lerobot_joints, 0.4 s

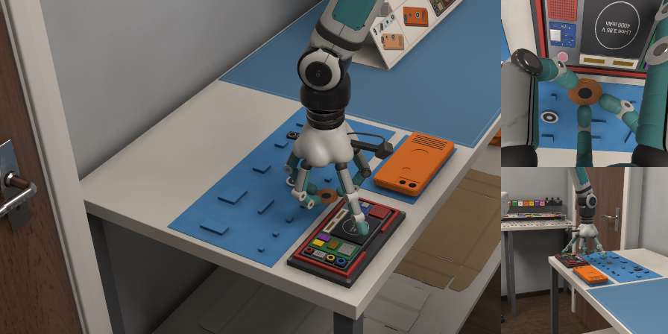R joints -25 48 107 0 25 -27, 511 215 40, 0 0 -100, 61 79 0, 34, tips 0 -25 133, 105 -34 136, 15 21 132, -15 20 132, -109 -36 133. Torso joints 818. Base. Camera -211 1068 874, 60 -57 -57, -72 -69 -6
{"j1.pos": -25.5, "j2.pos": 47.8, "j3.pos": 106.7, "j4.pos": -0.4, "j5.pos": 25.2, "j6.pos": -26.6, "grip.pos": 22, "thumb_x.pos": 0.0, "thumb_y.pos": -24.7, "thumb_z.pos": 132.5, "index_x.pos": 105.4, "index_y.pos": -33.8, "index_z.pos": 135.9, "middle_x.pos": 14.9, "middle_y.pos": 20.7, "middle_z.pos": 132.5, "ring_x.pos": -14.8, "ring_y.pos": 20.2, "ring_z.pos": 132.5, "little_x.pos": -109.3, "little_y.pos": -35.5, "little_z.pos": 132.5, "t1.pos": 818.1, "forward.pos": 0.0, "left.pos": 0.0, "turn_left.pos": 0.0}

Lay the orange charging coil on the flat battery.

{"j1.pos": -30.0, "j2.pos": 44.9, "j3.pos": 116.3, "j4.pos": 1.5, "j5.pos": 18.5, "j6.pos": -23.9, "grip.pos": 20, "thumb_x.pos": 0.0, "thumb_y.pos": -23.8, "thumb_z.pos": 132.4, "index_x.pos": 108.5, "index_y.pos": -34.7, "index_z.pos": 133.1, "middle_x.pos": 14.4, "middle_y.pos": 19.7, "middle_z.pos": 132.1, "ring_x.pos": -14.1, "ring_y.pos": 19.5, "ring_z.pos": 131.5, "little_x.pos": -109.3, "little_y.pos": -35.6, "little_z.pos": 132.6, "t1.pos": 818.1, "forward.pos": 0.0, "left.pos": 0.0, "turn_left.pos": 0.0}
